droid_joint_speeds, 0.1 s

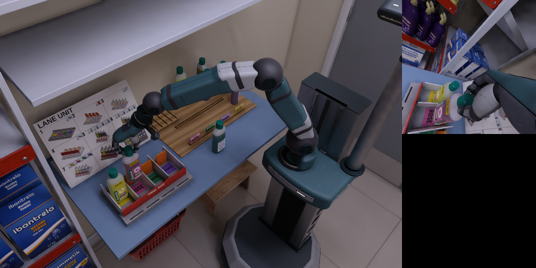R joints 39 24 88 31 -6, 554 -389 1115, -4 -5 -100, 83 -56 0, 24, tips 16 26 125, 21 66 125, 4 65 126. Torso joints 647. Base. Camera 897 355 2022, -47 -50 -72, -74 68 1

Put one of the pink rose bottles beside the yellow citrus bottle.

[0.00, 0.00, 0.00, 0.00, 0.00, 0.90, 0.000, 0.000, 0.000, 0.000, 0.000, 0.000, 0.000, 0.000, 0.000, 0.000, 0.000, 0.000, 0.00]
